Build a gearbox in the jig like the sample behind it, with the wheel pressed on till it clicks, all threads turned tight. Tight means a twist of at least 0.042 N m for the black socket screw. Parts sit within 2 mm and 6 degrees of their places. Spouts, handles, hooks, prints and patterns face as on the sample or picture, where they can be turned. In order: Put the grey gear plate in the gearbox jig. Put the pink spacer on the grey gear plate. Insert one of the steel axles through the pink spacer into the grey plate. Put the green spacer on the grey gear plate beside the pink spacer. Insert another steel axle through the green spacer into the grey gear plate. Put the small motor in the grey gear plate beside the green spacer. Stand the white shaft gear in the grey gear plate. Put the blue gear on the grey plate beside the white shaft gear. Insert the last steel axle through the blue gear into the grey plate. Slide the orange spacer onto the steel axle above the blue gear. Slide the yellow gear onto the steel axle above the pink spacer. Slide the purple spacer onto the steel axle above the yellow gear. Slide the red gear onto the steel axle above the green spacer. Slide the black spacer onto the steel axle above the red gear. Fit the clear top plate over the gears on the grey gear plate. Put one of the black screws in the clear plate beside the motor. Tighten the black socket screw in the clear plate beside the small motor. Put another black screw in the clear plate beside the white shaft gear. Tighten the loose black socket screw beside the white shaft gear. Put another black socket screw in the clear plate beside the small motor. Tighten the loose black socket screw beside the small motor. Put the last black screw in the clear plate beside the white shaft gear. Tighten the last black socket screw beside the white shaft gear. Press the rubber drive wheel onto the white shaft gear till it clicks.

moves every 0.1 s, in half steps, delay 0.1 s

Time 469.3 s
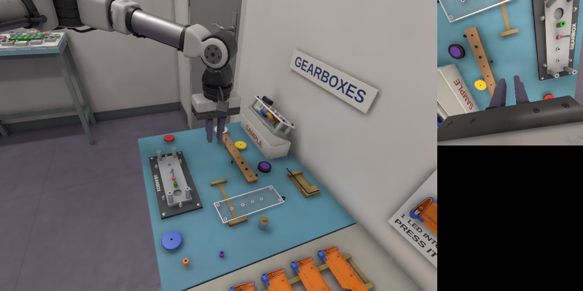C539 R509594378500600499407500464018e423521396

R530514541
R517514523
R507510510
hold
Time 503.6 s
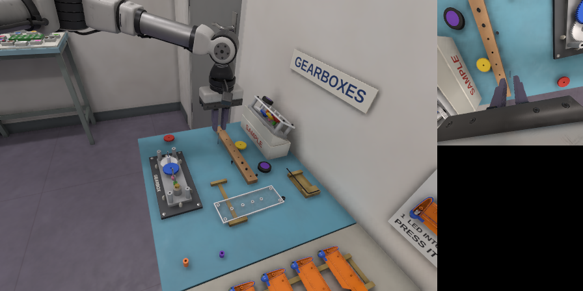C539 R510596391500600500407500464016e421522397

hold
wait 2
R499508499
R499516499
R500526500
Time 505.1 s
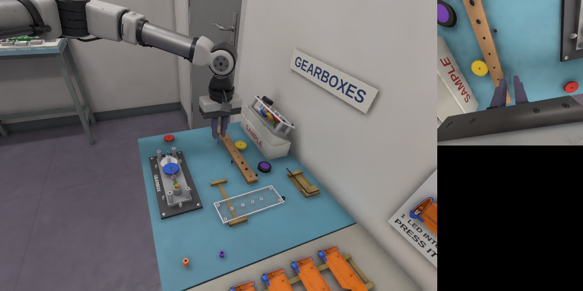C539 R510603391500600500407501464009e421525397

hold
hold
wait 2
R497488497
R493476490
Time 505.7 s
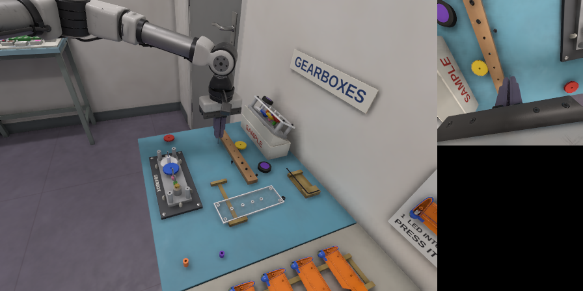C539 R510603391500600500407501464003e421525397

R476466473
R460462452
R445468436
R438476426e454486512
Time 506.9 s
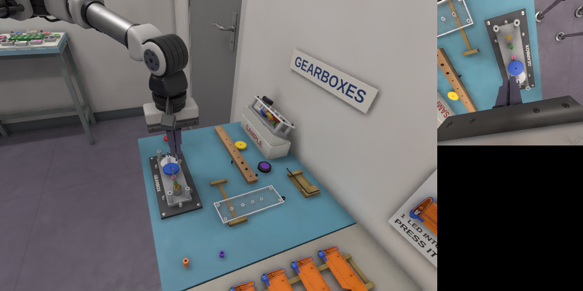C539 R480593356500600501407500464003e403516400

R494506492
hold
hold
hold
hold
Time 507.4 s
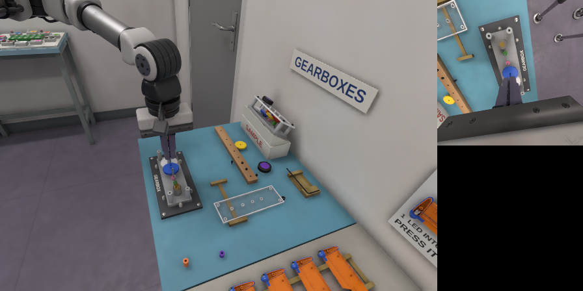C539 R479594355500600500407500464003e403516400

hold
R500502500
R500504500
R500508500
R500512500
R500514500
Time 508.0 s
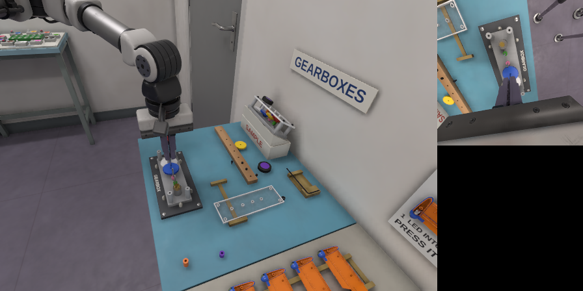C539 R479595355500600500407500464003e403517401

R500512500
R500512500
R500512500
R500512500
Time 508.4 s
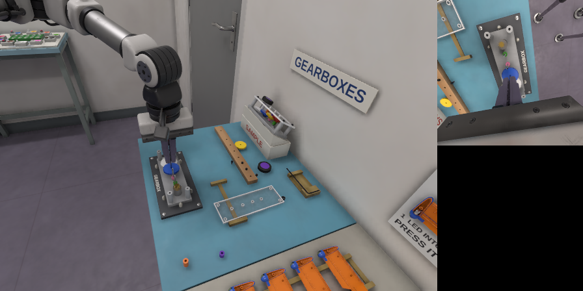C539 R479598355500600500407500464003e404518401

R500512500
R500512500
R500514500
R500518500
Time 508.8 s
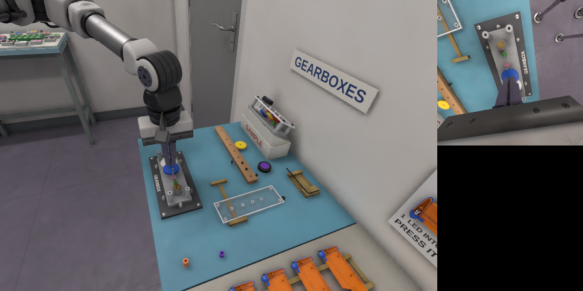C539 R479599355500600500407500464003e404519401

R500518500
hold
hold
R500506500
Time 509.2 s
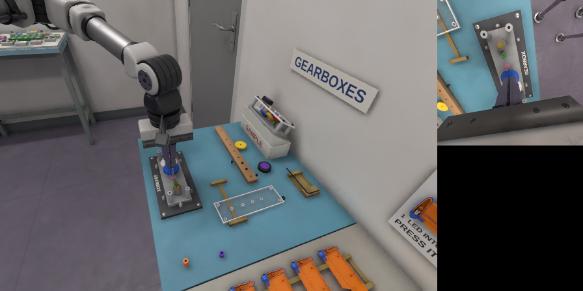C539 R479601355500600500407500464003e404520401

R500502500500500500511
R500500500
hold
hold
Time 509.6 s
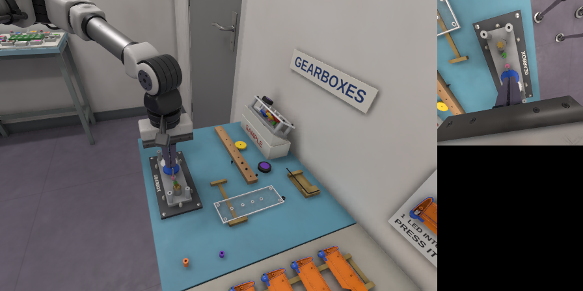C539 R479601355500600500407500464003e404519401

hold
hold
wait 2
R500486500
R501472499
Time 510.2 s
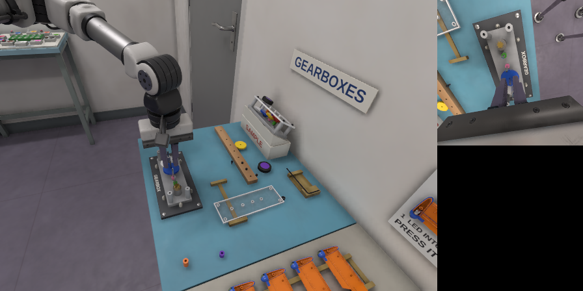C539 R479600355500600500407500464014e404519401

R504462484
R508466464499500501509
R519480433
R527496408
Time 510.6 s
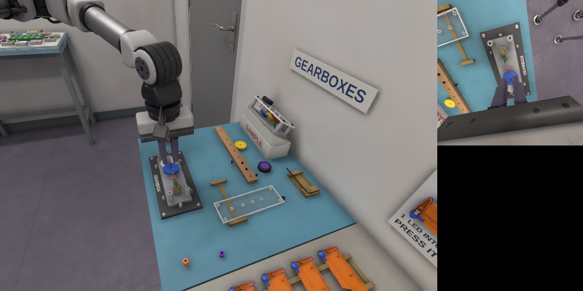C539 R481593348499600500407499464014e409516400

R531508393
R531516390
R530522391
R531522393e599532452
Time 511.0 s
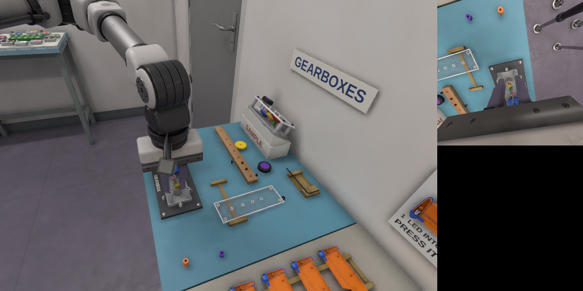C539 R487596326499600500407499464023e429519393

R530522394e594528448
R528524396e591526443
R525522411e574518446
R518526427
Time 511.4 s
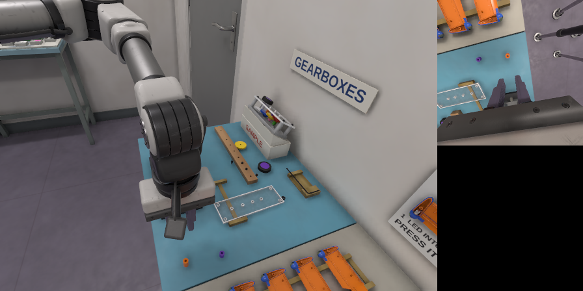C539 R493601305499600500407499464023e448524382

R514518456
R507514474
R504510490
hold
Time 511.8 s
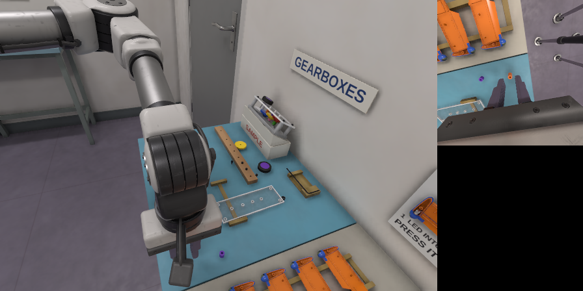C539 R495604299500600500407500464023e453527377

hold
hold
hold
R500506500
R500514500
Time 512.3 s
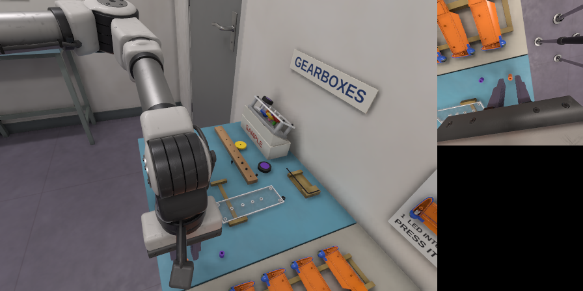C539 R495605299500600500407500464023e453527377

R500520500
R500522500
R500518500
R500512500
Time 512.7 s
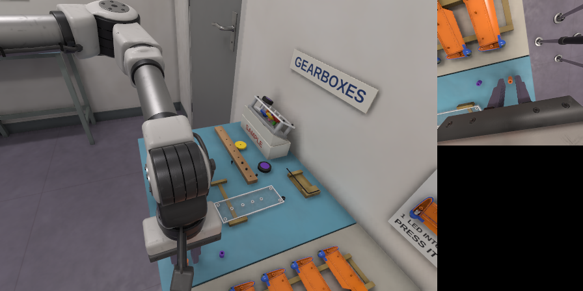C539 R495609299500600500407500464023e454529376

hold
R500502500
R500500500500500500486
hold
hold
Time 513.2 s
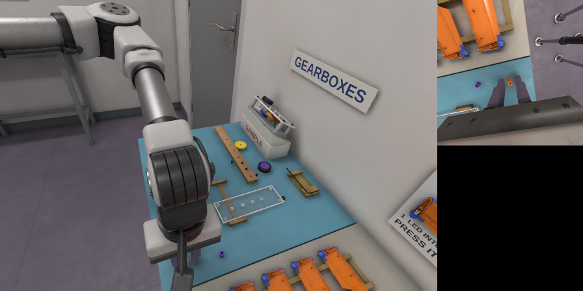C539 R495609299500600500407500464020e454529376

hold
hold
hold
R500500500500500500497
hold
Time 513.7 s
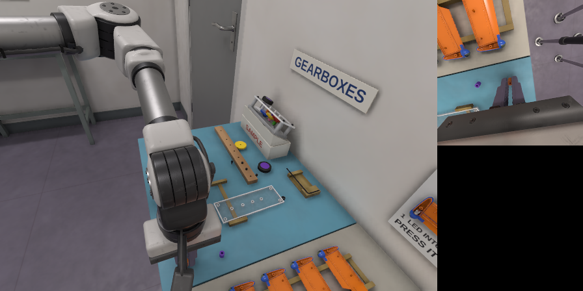C539 R495609299500600500407500464009e454529376

hold
R499488504
R496476513
R490460537
R483454560
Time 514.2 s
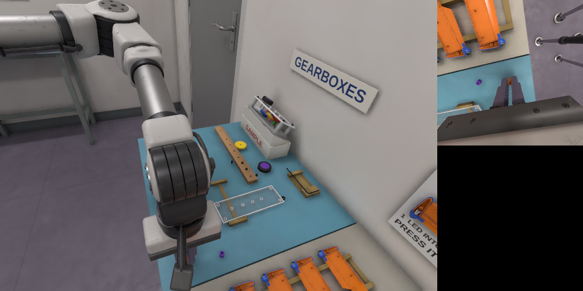C539 R495606301500600500407500464009e451527379

R478456583
R473464595
R473470600
R472474602
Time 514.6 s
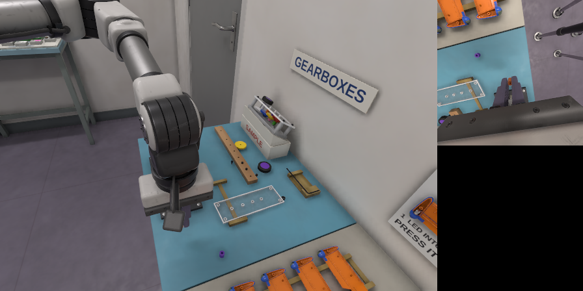C539 R490598318500600500407500464009e435520390

R472476602
R472476602
R473480597
R474484593
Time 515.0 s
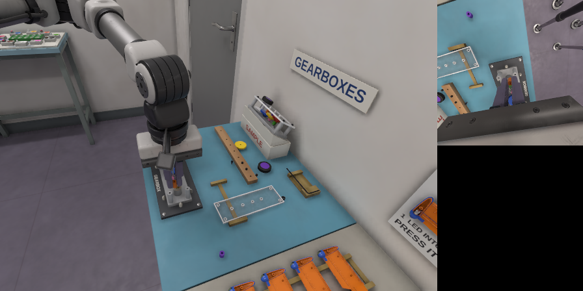C539 R484593338500600500407500464009e415516398

R476494582
R481502564
R489512539
R495514520
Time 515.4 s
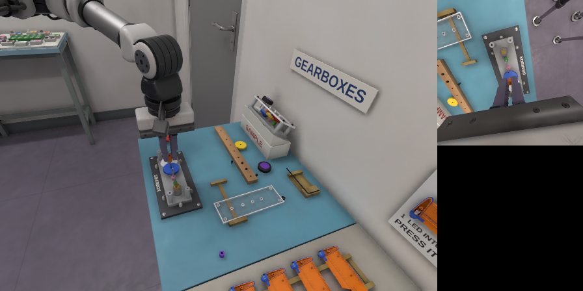C539 R479592353500600500407499464009e404515400

R499512507
hold
hold
hold
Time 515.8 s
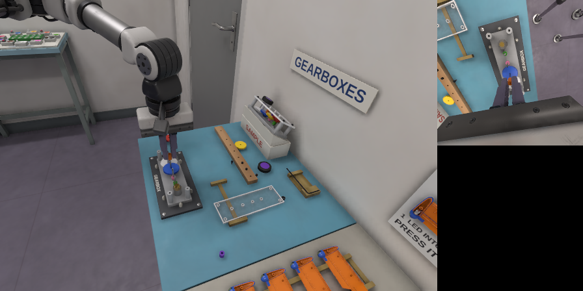C539 R479594355499600500407499464009e403515400

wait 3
R500504500e499508501
R500508500e497512503
R500512500
R500512500
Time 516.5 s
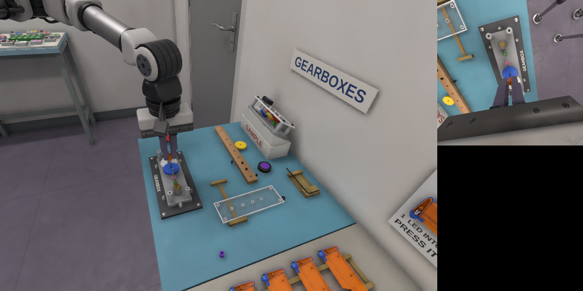C539 R479594355499600500407499464009e403517401

R500514500
R500512500
R500512500
R500512500
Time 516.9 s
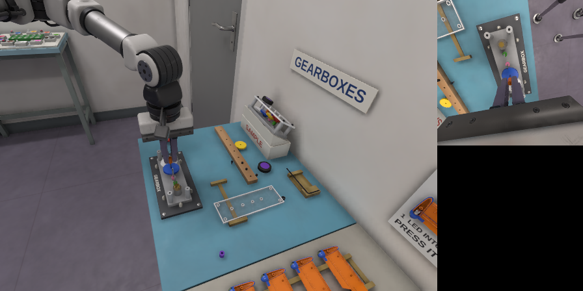C539 R479597355499600500407499464009e404518401

R500512500
R500512500
R500512500
R500512500
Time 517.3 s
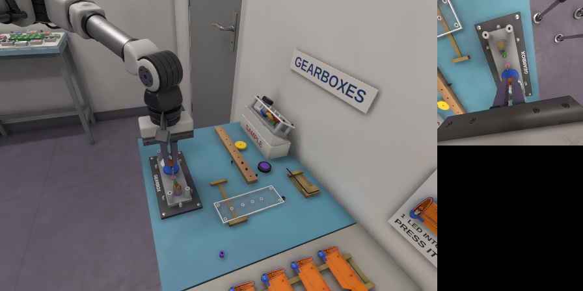C539 R479600355499600500407499464009e404520401

R500512500
R500508500
hold
hold
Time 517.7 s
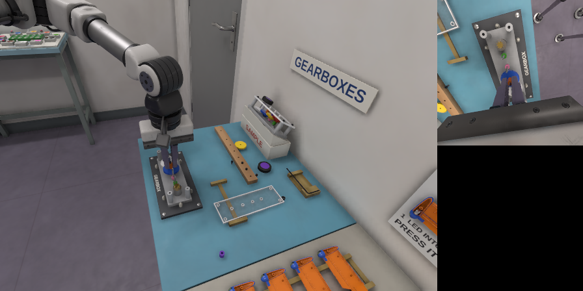C539 R479602355499600500407499464009e404520401

R500500500501500499510
hold
hold
hold
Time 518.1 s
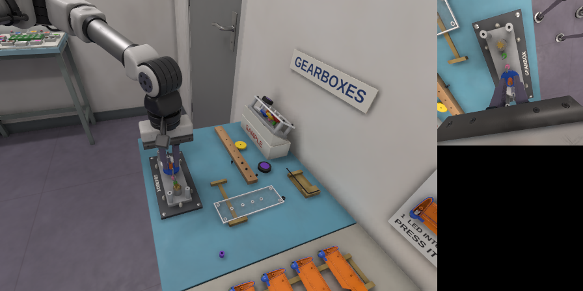C539 R479602355500600500407500464019e404520401

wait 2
R500484500
R500470500500500500528
R504454501500504500500
R509452505500508500500
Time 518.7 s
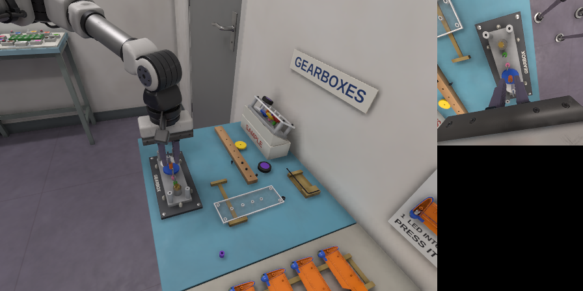C539 R479596355500600500406500465026e404517401

R520462516501516501500
R531478523503526503500
R539494525504534501500
R542504528504538501500
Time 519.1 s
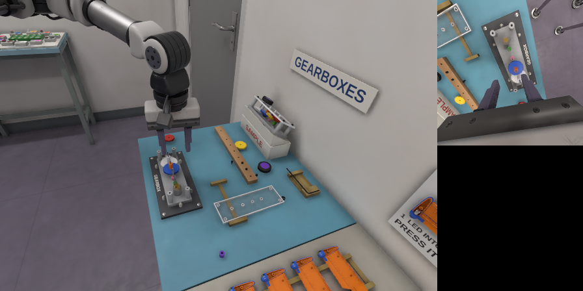C539 R485591359499600502402500481047e407514400

R542510531506538500500
R544512532506538500500
R545512531504538498500
R545512531504538498500
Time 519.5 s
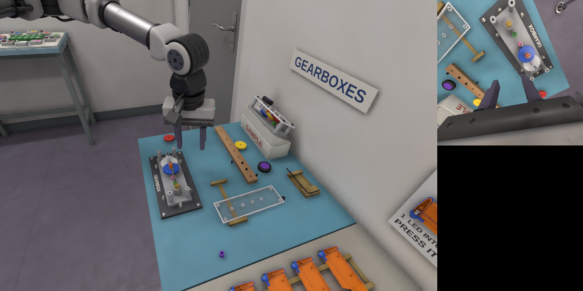C539 R494593365500600505400500508047e413515399

R544512529504538498500
R544512529504538498500
R545512531504538498500
R545512531506538497500
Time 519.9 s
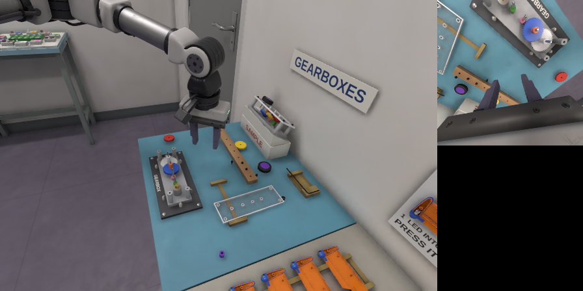C539 R503595371503600507406500534047e418517397

R542512531506538497500
R542512531506538497500
R544512532506538497500
R545512531503538497500
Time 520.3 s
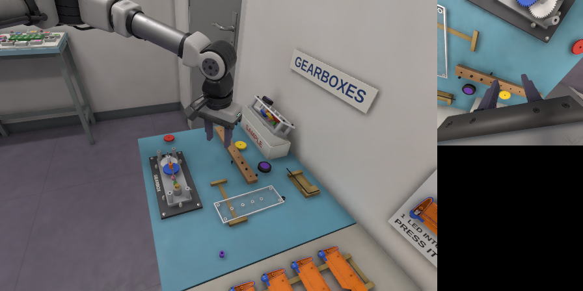C539 R512598378507599510419500558047e423519396

R544512529503538497500
R544512529504538496500
R542514531504538496500
R541514530504536496500
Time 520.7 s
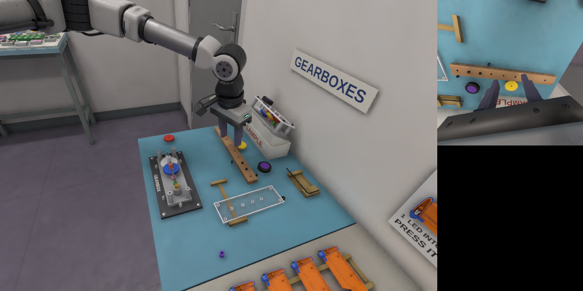C539 R521600384512599509437500578047e427522394

R536516525503532497500
R529516519503526497500
R519514515500518497500
R512514508500510497500
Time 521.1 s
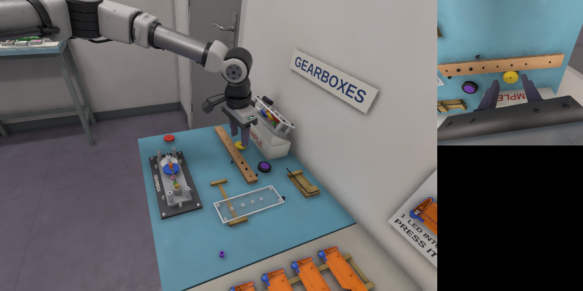C539 R527603388515599508453500588047e430525393

hold
hold
hold
hold
hold
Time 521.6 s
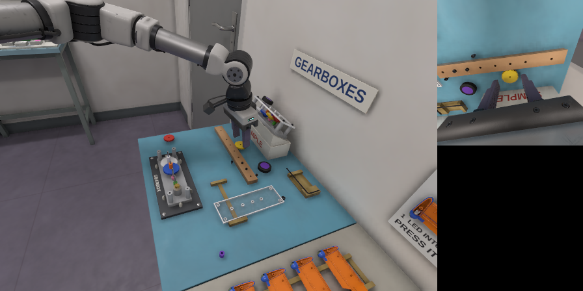C539 R527604389516598508454500589047e430526393

R500506500
R500512500
R500518500
R500520500
R500516500
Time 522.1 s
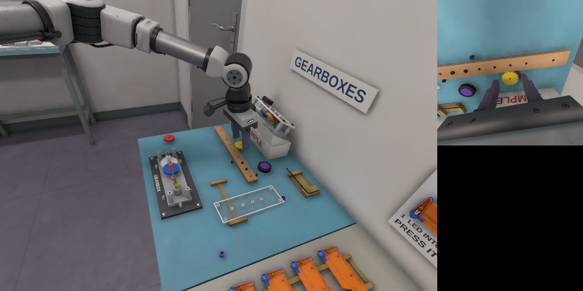C539 R527607389516598508454500589047e430528393

R500512500
hold
hold
hold
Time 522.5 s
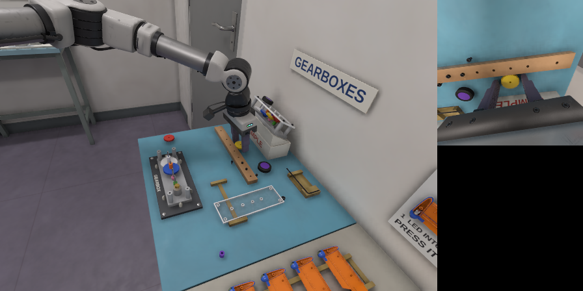C539 R527609389516598508454500589047e431528392

R500500500500500500483
hold
hold
hold
hold
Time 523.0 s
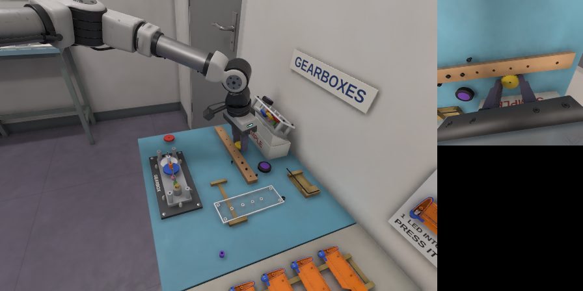C539 R527609389516598508454500589034e431528392

hold
R500500500500500500495
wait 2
R500486500e499500501
R499470499
R490456491500494500500
R476452478501486501500
R459458465501476501500
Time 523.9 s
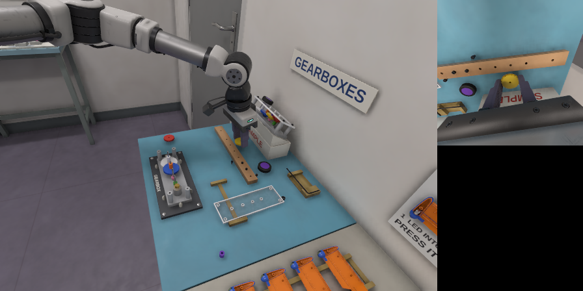C539 R526603387516598508452500588034e428525394

R446468455500470500500
R439478449497464500500
R437484444499462501500
R437488444499462501500
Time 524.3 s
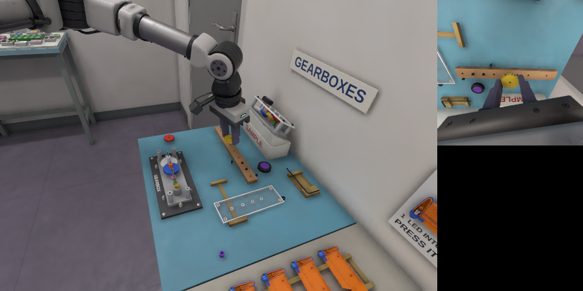C539 R515597378514598511434500575034e421519396

R437490444500464500500
R436490446499462501500
R437490444499462501500
R437488444499462501500
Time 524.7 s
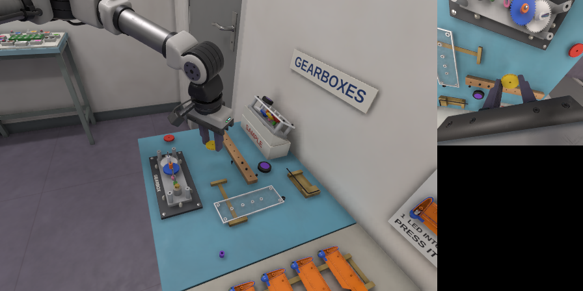C539 R502595367510598515416500555034e417515397

R437488444500462500500
R438490446500464500500
R441494449500466500500e493500502
R449498455499470501500
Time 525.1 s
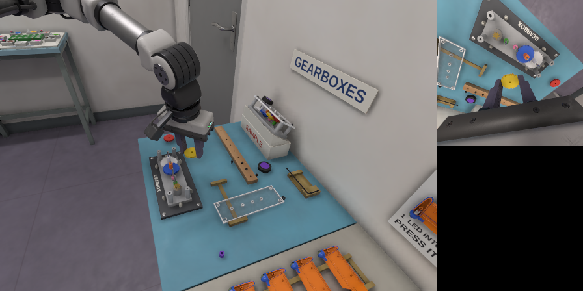C539 R489593356506598517405500532034e415513398

R459502465499474501500
R474506476499482501500
R484508485500490500500
R493506493
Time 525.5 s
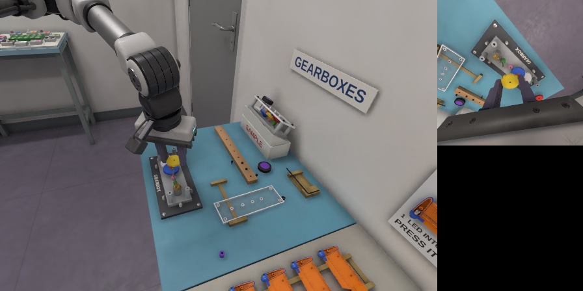C539 R482593349503599517401500516034e415514398

hold
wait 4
R500502500
R500506500
R500510500
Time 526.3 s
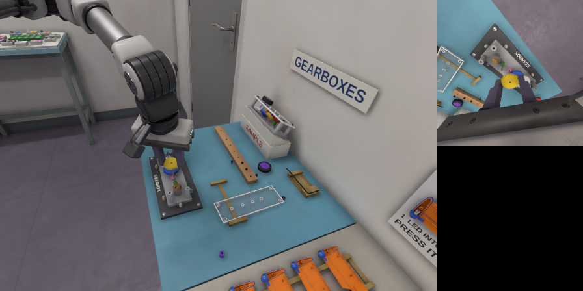C539 R481594348503598517401500515034e415514398

R500510500
R500512500
R500512500
R500512500
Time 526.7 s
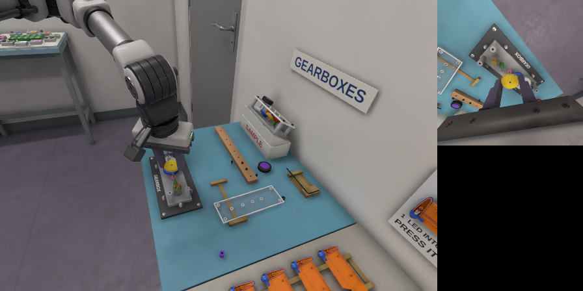C539 R481596349503598517401500515034e415516398

R500512500
R500512500
R500512500
R501512501
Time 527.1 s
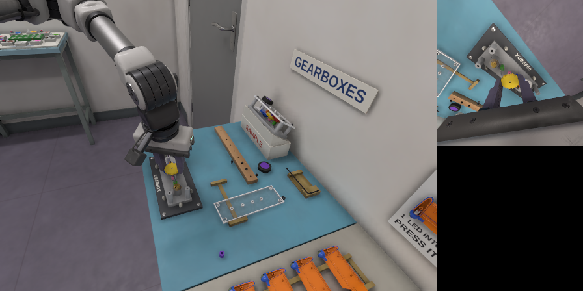C539 R481599349503598517401500515034e416517398

R500512500
R500512500
R500512500
R500512500
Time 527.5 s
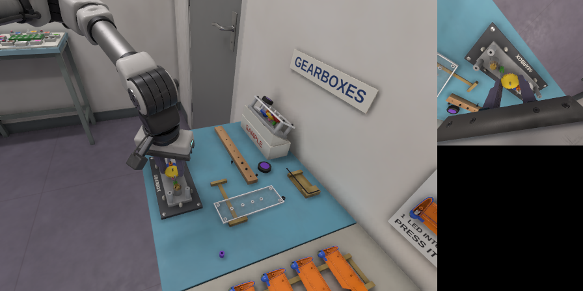C539 R481601349503598517401500515034e416518398

R500512500
R500510500
hold
R500500500
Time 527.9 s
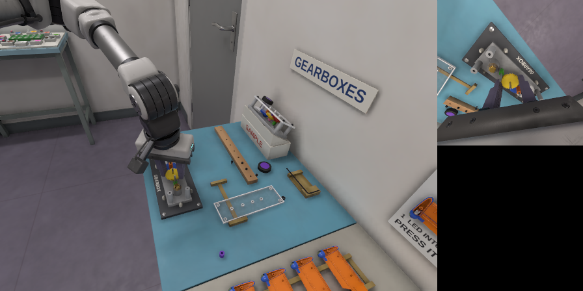C539 R481603349503598517401500515034e416519398

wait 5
R500500500500500500510
R500500500500500500509
hold
hold
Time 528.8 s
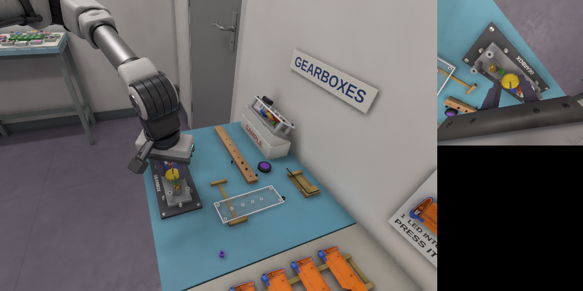C539 R481603349503598517401500515043e416519398

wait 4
R500486500
R501470499499500501479
R504456493499498501500
R511456483499496501500
